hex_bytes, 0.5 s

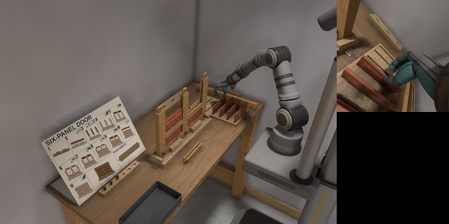R 298 881 1453, 0 100 0, -81 0 58, 22, tips 12 22 104, 18 57 105, 3 56 105. Base. Camera 979, 0 56 83, 100 0 0

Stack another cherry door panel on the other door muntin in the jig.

8037FE911800800800BA9800800800800800800800800800800800800
